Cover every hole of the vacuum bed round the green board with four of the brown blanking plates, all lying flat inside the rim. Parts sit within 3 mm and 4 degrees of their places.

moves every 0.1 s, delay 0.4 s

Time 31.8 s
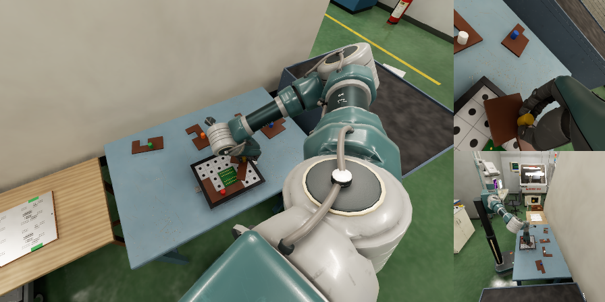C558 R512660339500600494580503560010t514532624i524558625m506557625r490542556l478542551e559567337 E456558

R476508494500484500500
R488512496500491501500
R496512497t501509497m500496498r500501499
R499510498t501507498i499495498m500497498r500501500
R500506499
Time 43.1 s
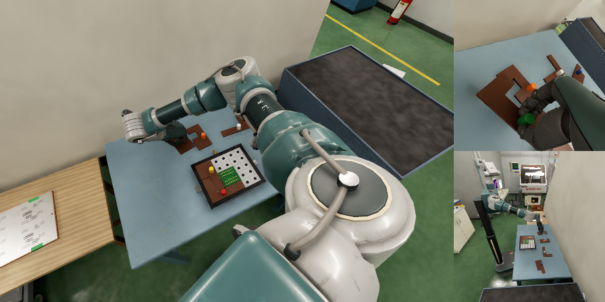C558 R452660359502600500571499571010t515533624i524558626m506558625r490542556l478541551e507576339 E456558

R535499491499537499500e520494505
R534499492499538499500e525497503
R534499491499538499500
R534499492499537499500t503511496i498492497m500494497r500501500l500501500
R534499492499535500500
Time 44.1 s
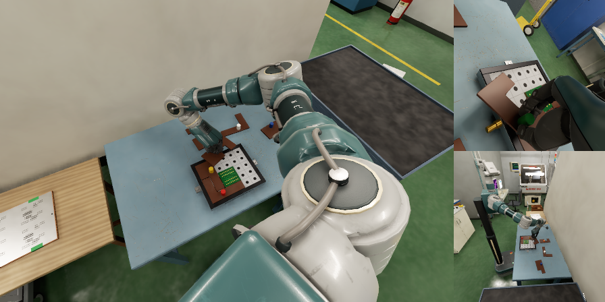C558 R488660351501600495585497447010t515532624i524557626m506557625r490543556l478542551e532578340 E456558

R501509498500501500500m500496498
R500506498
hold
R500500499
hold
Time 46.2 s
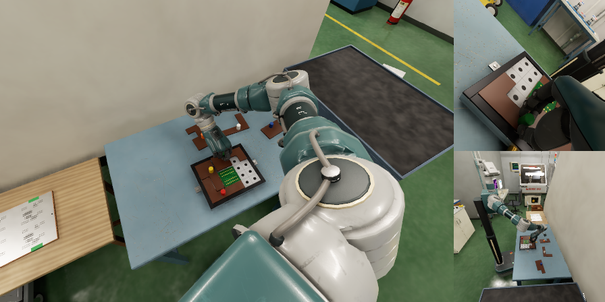C558 R496670350505600493565492424010t515532624i524557626m506558625r490543556l478542551e535583339 E456558

hold
Rt501508498i498494498m500496499
Rt500503499i499498499m500499499
R500498499t500499500i500501500m500501500
Rt500499500m500501500
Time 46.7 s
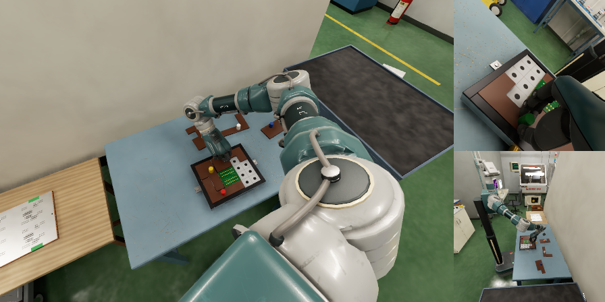C558 R496671349506600499565495424010t515533624i524558626m506558625r490543556l478542551e536583339 E456558

Rt500498500i500502500m500502500
Rt500498500i500502500m500502500
Rt500494500i500507500m500507500r500499501l500499501
Rt500491500i500512499m500513499r500500503l501498504
Rt500493500i500510499m500510500r500499505
Rr500497505l501498505
Rr500498505l500500503
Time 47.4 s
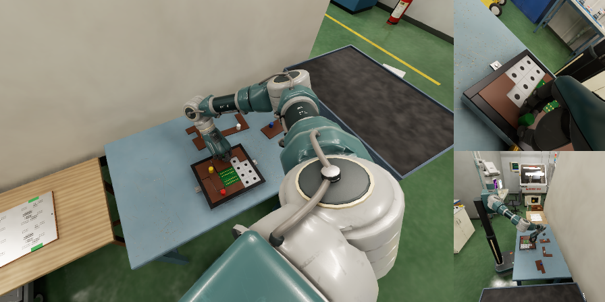C558 R496671349506600499565496424015t515531624i524560626m506560625r490543556l478542551e536582338 E456558

Rr500500503l500500503
R500499498r500501503
Rm500499500r500500502
R500497498l501500501
R500492498r500499501
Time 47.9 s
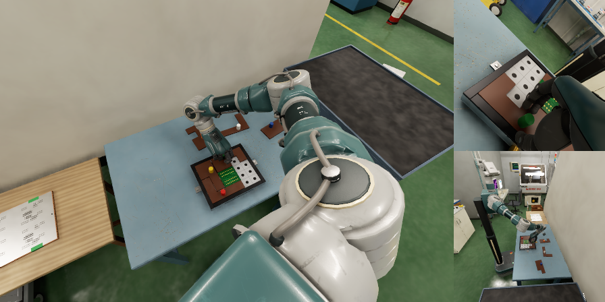C558 R496671349506600499565496424035t515522624i524572625m506572625r490540562l478540556e536582338 E456558

R501486498
R501481499r500500501l500499501
R504482503
R511487508500498500500
R521494516500496501500
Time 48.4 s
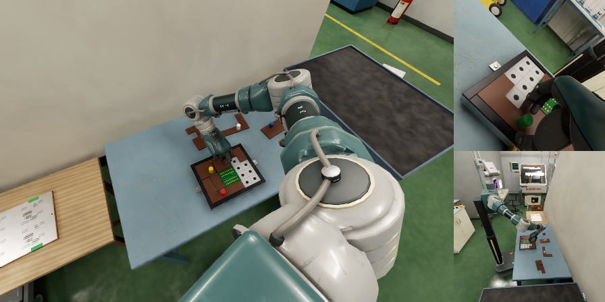C558 R496669349506600499565495424035t515522624i524572625m506571625r490541565l479540558e536582339 E456558

R531498525500495501500
R540499532500493501500
R545499537501492502500
R546499538501492502500
R546500538501492502500
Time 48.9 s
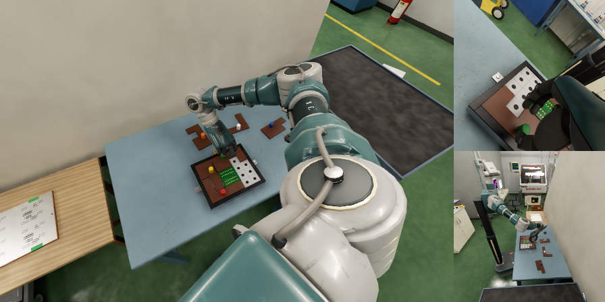C558 R499662352506600499566496425035t515522624i524572625m506571625r490540566l478539559e541578339 E456558

R546500538501492501500
R547500539501492501500
R544501536500492501500
R540504532500493501500
R531508525501494501500
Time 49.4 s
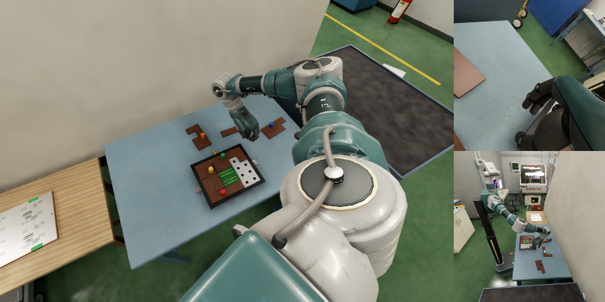C558 R522662372502600500576498435035t515522624i524572625m506571625r490540566l478539559e549574338 E456558

R520511516501496501500
R510511507
R504509501501499500500
R500506499
hold
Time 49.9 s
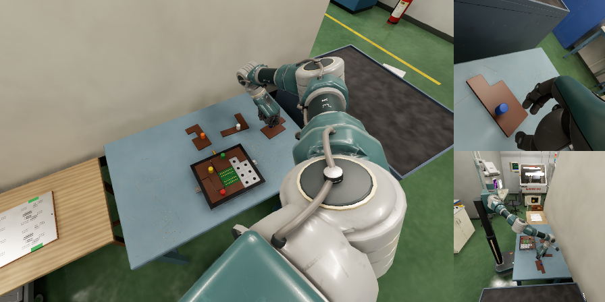C559 R544664390500600499584499445035t515522624i524572625m506571625r490540566l478539559e549575338 E456558

hold
hold
R502499498
R505498498
R509498498
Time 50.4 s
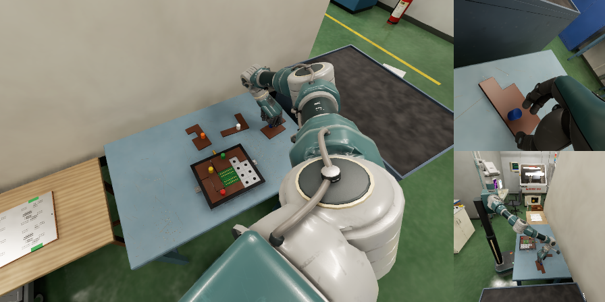C558 R547668392500600500585500447035t515522624i524572625m506571625r490540566l478539559e546578338 E456558

R511498498
R509503498
R505508498501500499500
R501513498
R500514498
R500513497
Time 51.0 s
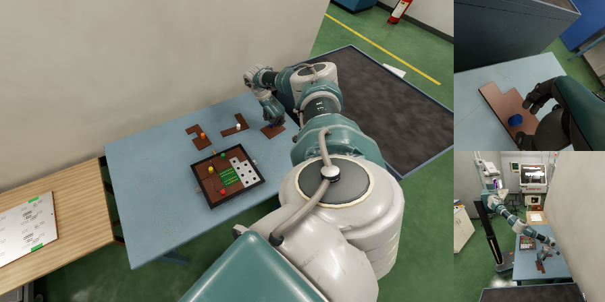C558 R549668392500600500585500447035t515522624i524572625m506571625r490540566l478539559e548577337 E456558

R500509497
R500504498
R500500498500500500500
hold
hold
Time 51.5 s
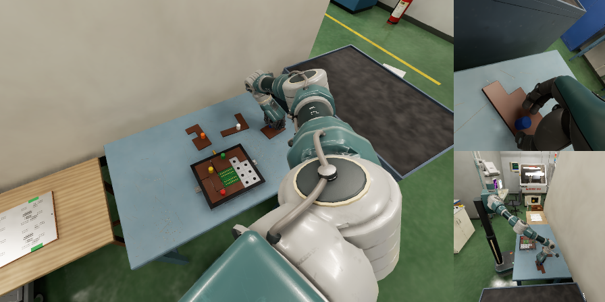C559 R552675392501600500585500447035t515522624i524572625m506571625r490540566l478539559e544582337 E456558

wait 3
R500498497
hold
R500498497
hold
hold
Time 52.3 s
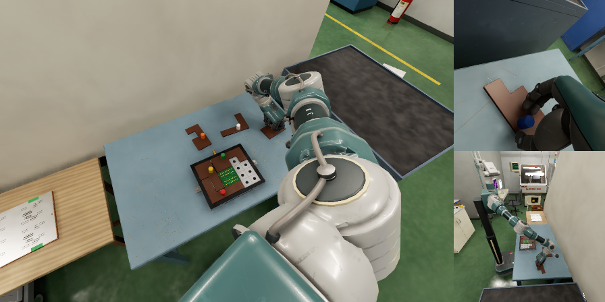C558 R551676393501600500585500448035t515522624i524572625m506571625r490540566l478539559e543583337 E456558

Rt500504500i500496500m500495500
hold
Rm500495500
Rt500503500i500496500m500495500
Rt500503500i500496500m500495500
Ri500496500m500495500
Rt500503500i500496500m500495500
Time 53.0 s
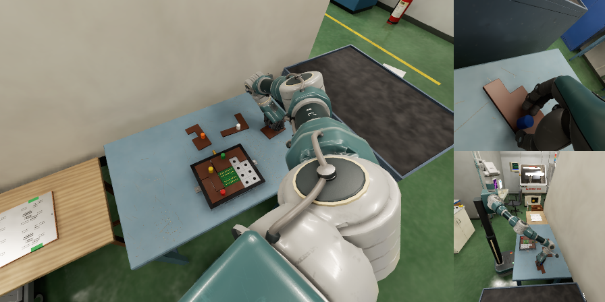C558 R551676392501600500585500447029t515525624i524569625m506567625r490540566l478539559e543583337 E456558

Rt500503500i500496500m500495500
Rt500504500i500496500m500495500
Rt500504500i500496500m500495500
Rt500499500i500496500m500497500
Ri500496500m500500499
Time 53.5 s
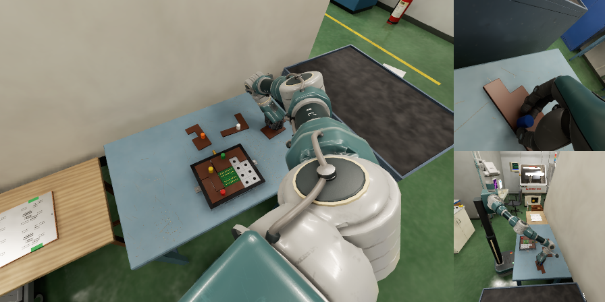C558 R551676392501600500585500447019t515528624i524564625m506560625r490540566l478539559e543583337 E456558

Ri500495500
Ri500495500
Rt500505499i499499499m500497499
Rt501510498i499499499m500495499r500500498l501500498
R500495497t501508498i499500499m500497499r500500497
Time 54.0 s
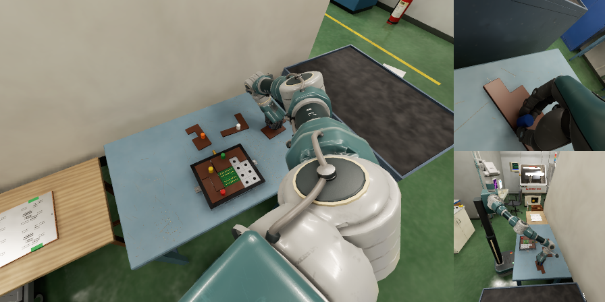C558 R552676392501600500585500447014t515529624i524558625m506556626r490540566l478539559e543583337 E456558

R500488497t501506499m500497499l501500497
R501479498t501506499i499497499r500500497
R500471498t500507498i499495498m499495498r500500497l501500498
R498468493500497500500t500508498l501500498
R493470486500492500500t500509498m499494498r500500497l500501498e526474498
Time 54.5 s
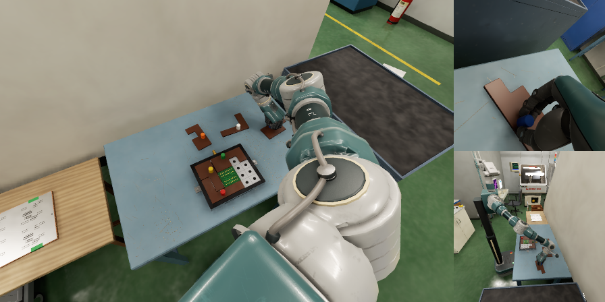C559 R551675392501600500585500448012t515530624i524557625m507556625r490540564l479539558e544582337 E456558

R487478474501485500500t500510497l500500498
R480488462501478501500t500511497i499495498m500494497r500501497l500500498
R475495453501472501500l500501498
R471499448501468501500r500501498l500501498
R470500445501466501500
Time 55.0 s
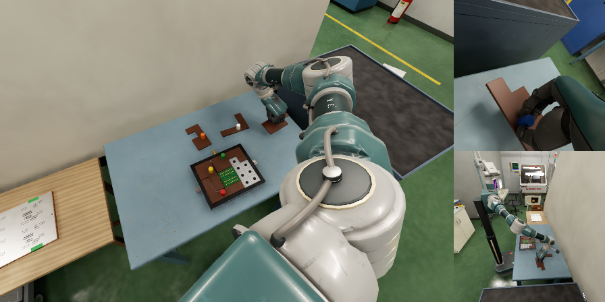C559 R550663390500600501588500452011t515530624i524557625m506555625r490540561l479539555e555572337 E456558

R469499445501466502500r500501498l500501499
R470499445500466502500
R470500446500466502500
R470500447500467502500t500510497r499502499
R471500448500468502500
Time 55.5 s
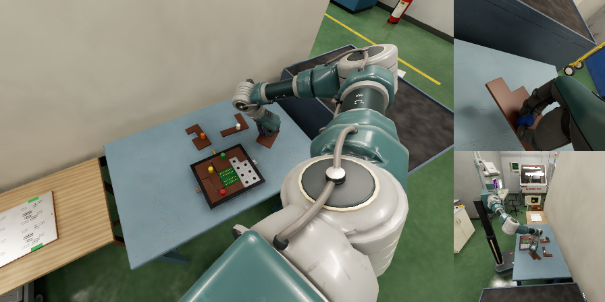C558 R537660368498600503600502500010t515531624i524557625m506555625r490541557l479540552e569564332 E456558

R474501454500472502500
R480504463500477502500e490507504
R487508475500485501500e491507504
R493511487500492500500
R497513494
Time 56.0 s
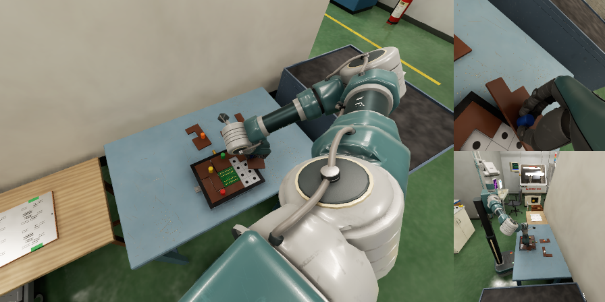C558 R521660341494600500582505557010t515531624i524557625m506555625r490543556l478541551e570566331 E456558

R500510498
R500506499
hold
hold
hold
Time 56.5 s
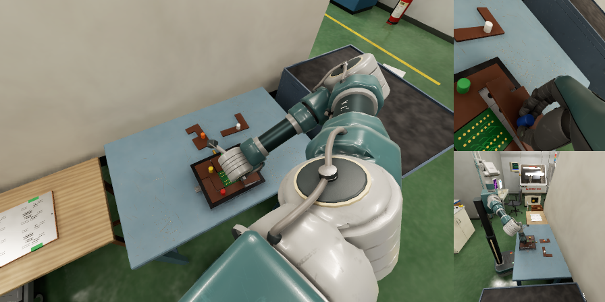C558 R514664330493600499566506575010t515531624i524557625m506555625r490543556l478541551e565571333 E456558

hold
hold
R500500500
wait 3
R499500499500498499500
R499500499501495498500
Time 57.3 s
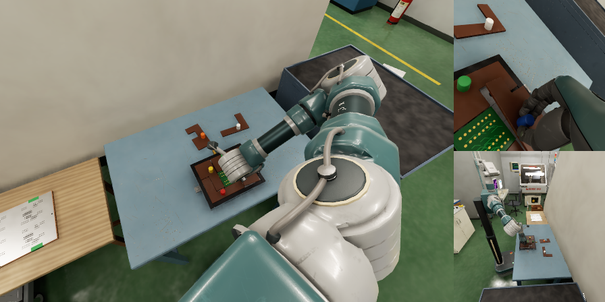C558 R515666330493600498566506575010t515531624i524557625m506555625r490543556l478541551e565571333 E456558

R499500499501494498500t499510498i499496499m500493497
R499500499501495498500
R499502499501497499500
R500505499
R500506498
R500505498
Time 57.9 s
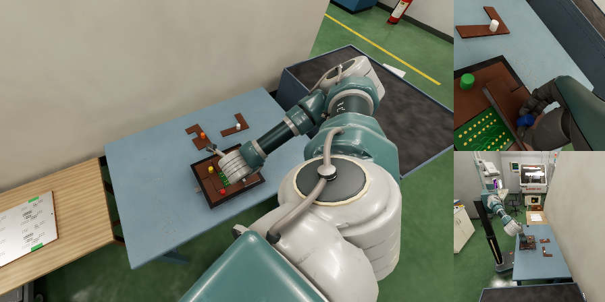C558 R514666330495600499561504579011t515531624i524557625m506555625r490543556l478541551e564572333 E456558

R501503499
R502501499
R503499498
hold
R501501498500500497500
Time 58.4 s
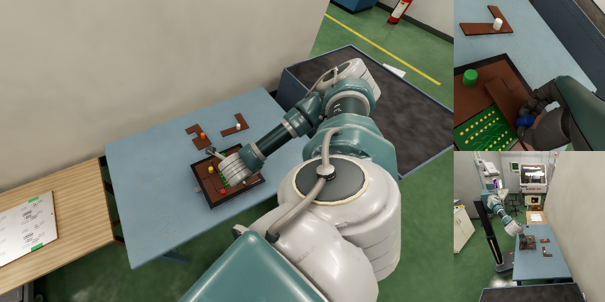C558 R514669330496600499560503580011t515530624i524557625m507555625r490543556l478541551e563573333 E456558

R499504498500500494500
R498504499499500494500
R498503499499500495500
hold
R499501498
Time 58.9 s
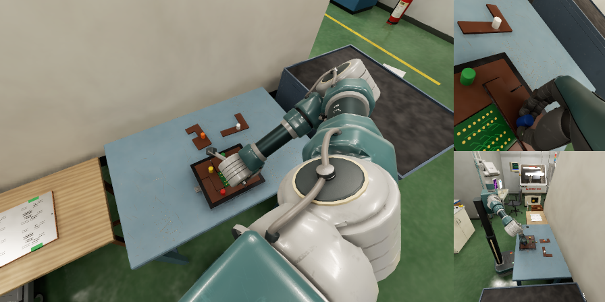C558 R515669330497600499560503580011t515530625i524557625m507555625r490543556l478541551e563573333 E456558

hold
hold
R500500498t500505498i500498499m499496498
Rt501500500i500499500m500499500
Rt500499500i500501500m500501500
Rt500498500i500502500m501502500
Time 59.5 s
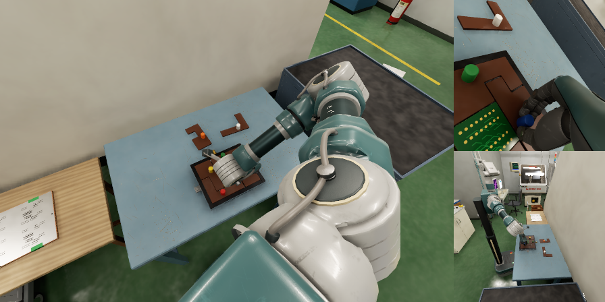C558 R515670330504600498560499580011t515530624i524557625m506555625r490543556l478541551e559576334 E456558

Rt500498500i500503500m500503500
R499498498t500497500i500503500m500503500
R500492499t499491500i500510500m500514500r500498504l500499502
R500484499t499486500i500514500m500517500r500499503l501498505
R500472499t500484500i500518500m500520500r500498507
R500462499t500490500i500513500r500500504
R505455503t500497500r500500504l500500502
R511454508501500501500r500500502l500500502
R519459516501500502500t500501500r500500502
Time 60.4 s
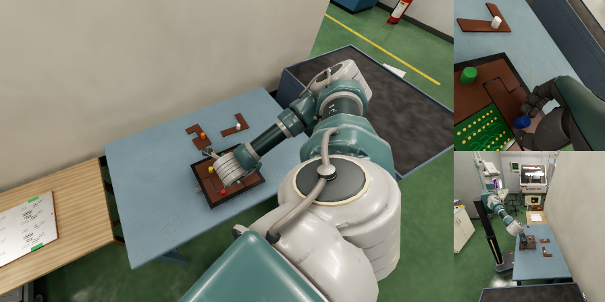C558 R515667330504600498560499580031t515522624i524567625m507568625r490542558l478540553e560574334 E456558

R524467522501500503500r500500502l500500502
R522480519501500502500
R515491513r500499501
R506497506501499501500r500499501l501500501
hold
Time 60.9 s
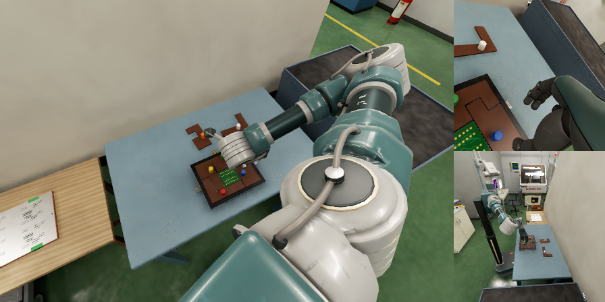C558 R519646334502600499560499580052t515513624i524580625m507580625r490541564l478539558e574562329 E456558

hold
hold
hold
hold
R500500498
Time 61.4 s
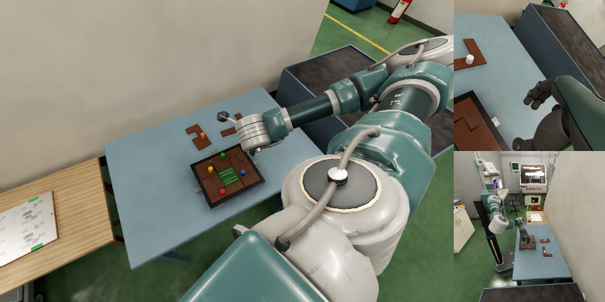C558 R525641341500600500559500580052t515513624i524580625m507580625r490541566l479539559e583555322 E456558

R500501498
hold
hold
hold
hold
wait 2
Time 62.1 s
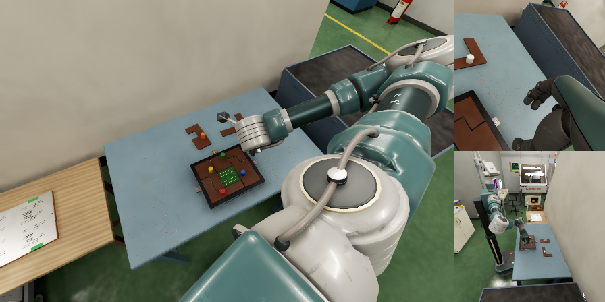C558 R525641341500600500559500580052t515513624i524580625m507580625r490541566l479539560e583555322 E456558

hold
hold
hold
hold
hold
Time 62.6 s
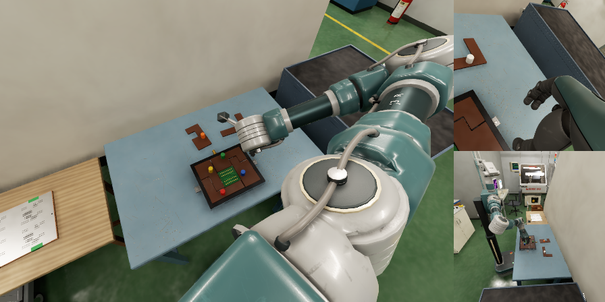C558 R525641341500600500559500580052t515513624i524580625m507580625r490541566l479539560e583555322 E456558

hold
hold
hold
hold
hold
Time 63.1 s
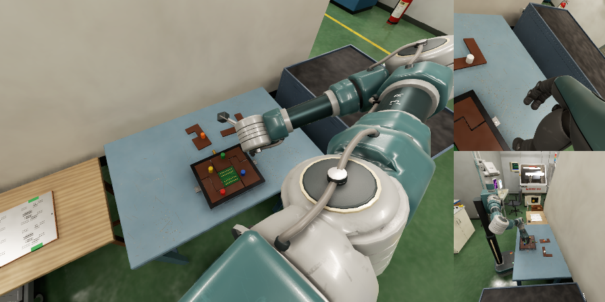C558 R525641341500600500559500580052t515513624i524580625m507580625r490541566l479539560e583555322 E456558

done
